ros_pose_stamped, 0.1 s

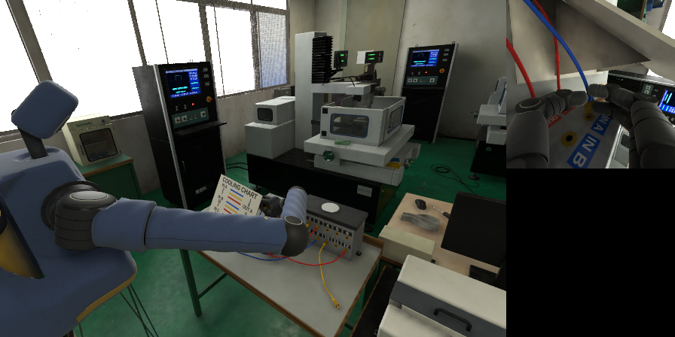R 905 -119 986, 5 86 -51, 2 51 86, 3, tips 0 -16 160, 15 5 158, -15 14 160. Base. Camera -15 -938 1787, 67 63 -40, 66 -74 -7
pose: {position: {x: 0.9055, y: -0.1194, z: 0.9858}, orientation: {x: 0.020, y: 0.870, z: 0.493, w: 0.020}}
gripper: {position: 0.0026}
thumb: {thumb_x: 0.0000, thumb_y: -0.0159, thumb_z: 0.1598}
index: {index_x: 0.0152, index_y: 0.0047, index_z: 0.1582}
middle: {middle_x: -0.0152, middle_y: 0.0137, middle_z: 0.1601}
base: {forward: 0.0000, left: 0.0000, turn_left: 0.000}

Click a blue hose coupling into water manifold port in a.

pose: {position: {x: 0.9097, y: -0.1188, z: 0.9854}, orientation: {x: 0.021, y: 0.870, z: 0.493, w: 0.020}}
gripper: {position: 0.0000}
thumb: {thumb_x: 0.0000, thumb_y: -0.0001, thumb_z: 0.1493}
index: {index_x: 0.0152, index_y: -0.0037, index_z: 0.1529}
middle: {middle_x: -0.0152, middle_y: -0.0002, middle_z: 0.1530}
